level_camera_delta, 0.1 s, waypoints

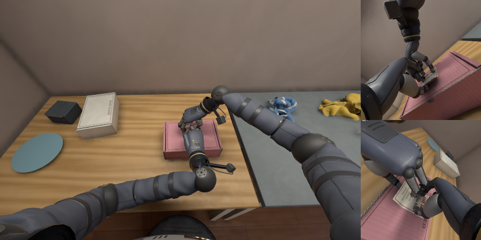R 48 546 396, 0 100 0, -100 0 -6, 37, tips 15 21 124, 24 73 125, 6 72 125, -10 40 66, -22 39 59. L 51 529 342, -17 78 61, 0 61 -79, 27, tips 15 -23 124, 24 -65 125, 6 -66 125, -10 -40 64, -22 -40 58. Base. Head 3 50. Camera 641, 0 77 64, 100 0 0

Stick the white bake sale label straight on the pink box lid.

R501507500500500499505t499498500i500504501m500501500r500500500l500500500 L501501490493501500498t500499499i500500500m500500499r500500502l501500501 B500500500
